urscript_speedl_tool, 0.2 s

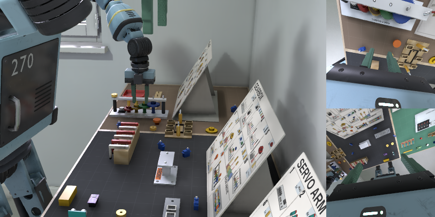R -16 121 857, 0 100 0, -24 0 -97, 110. L -87 493 1422, -1 100 1, 99 1 -13, 37. Base. Camera 600, 0 35 94, 100 0 0

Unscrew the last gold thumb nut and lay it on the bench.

speedl(in_tool([0.000, 0.000, 0.000, 0.00, 0.00, 0.00]), a=5) # right
rq_move(0) # right
speedl(in_tool([0.146, -0.183, -0.037, -0.03, 0.02, 0.73]), a=5) # left
rq_move(169) # left
set_base([0.000, 0.000, 0.00])
